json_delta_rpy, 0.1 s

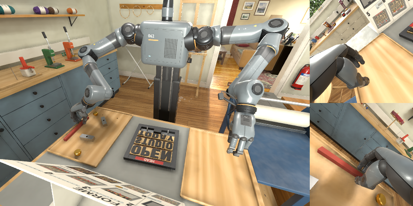R 505 -347 28, 0 -7 -100, 7 -100 7, 20, tips 17 29 123, 25 65 124, 6 65 124, -13 40 67. L 513 388 113, 0 0 -100, -100 1 0, 39, tips 16 -18 124, 26 -74 125, 6 -75 125, -13 -40 66. Base. Camera 945 201 538, -80 -23 -55, -29 96 2

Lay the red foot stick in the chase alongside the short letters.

{"right": {"grip": 0.18, "thumb": {"thumb_x": -0.1, "thumb_y": 2.7, "thumb_z": -0.3}, "index": {"index_x": 0.1, "index_y": -1.2, "index_z": 0.0}, "middle": {"middle_x": 0.0, "middle_y": -2.1, "middle_z": -0.2}}}
